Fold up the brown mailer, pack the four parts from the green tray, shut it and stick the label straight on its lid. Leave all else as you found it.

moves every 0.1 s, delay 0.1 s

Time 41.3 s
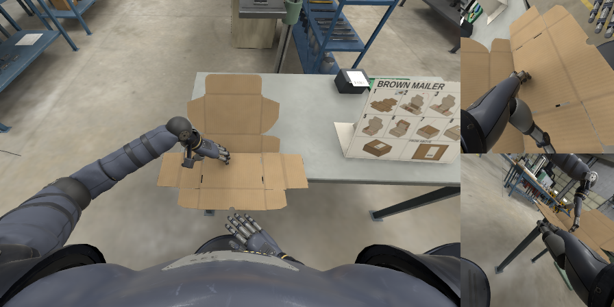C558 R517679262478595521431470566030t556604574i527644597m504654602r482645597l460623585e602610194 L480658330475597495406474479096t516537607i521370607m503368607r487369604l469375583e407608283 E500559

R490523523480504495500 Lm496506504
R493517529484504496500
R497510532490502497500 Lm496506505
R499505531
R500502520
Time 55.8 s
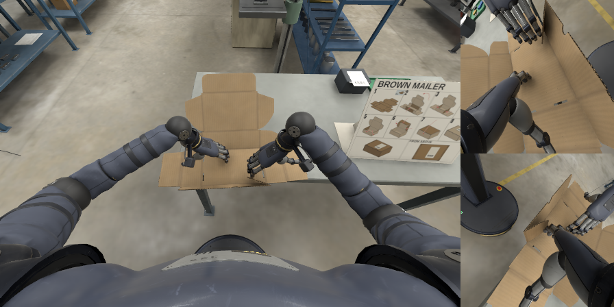C558 R544649320537593505408537487096t515463606i521630606m504631608r487631605l469625583e599618270 L480658331474597495407474475096t516537607i521371607m504369608r487369604l469375583e407608282 E500559

R511494513499501501500
R523489511499506504500e520487501
R531483506499512507500e532483491
R532478499500513508500i500500501
R526477497500511507500
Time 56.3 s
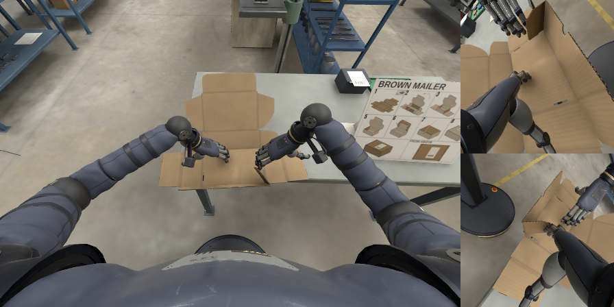C558 R554642324530595500405530498096t515463606i521630606m504631608r487631605l469625583e609612267 L480658331475597495407474475096t516537607i521371607m504370608r487369604l469375583e407608282 E500559

R517486514500508508500
R511498535500505510500
R514508549499503510500i500499500
R519514554500503510500
R522517554501503509500
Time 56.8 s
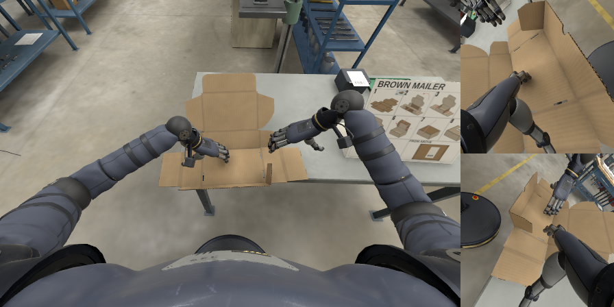C558 R563640339513599497401513509096t515463606i521630607m504631608r487631605l469625583e609609273 L480658331475597495407474475096t516537607i521371607m504369608r487369604l469375583e407608282 E500559

R523517554501503509500
R520517552501502508500
R516519548501501506500
R509522540502499503500 Lm505506504
R503524531502496500500
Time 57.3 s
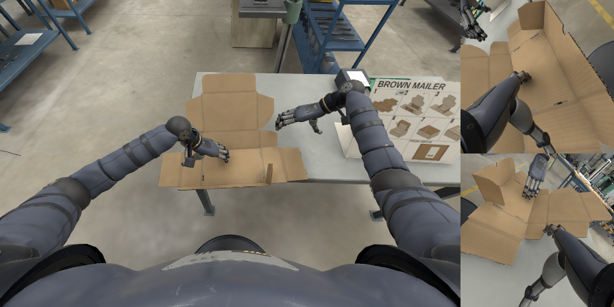C558 R573650366497600497401497513096t515463606i521629607m504631608r487631605l469625583e597602292 L480658331474597495407474475096t516537607i521371607m505370608r487369604l469375583e407608282 E500559

R497526520502493498500
R494524512502492497500 Lm504505505
R496515506502495497500
R499505502
hold
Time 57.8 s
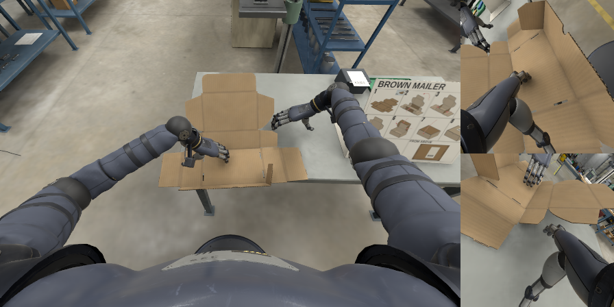C558 R572660374500600500400500503096t515463606i521629607m504631608r487631605l469625583e588595302 L480658331475597495407474476096t516537607i521371607m504369608r487369604l469375583e407608282 E500559

hold
hold
hold
R493505499
R487509496
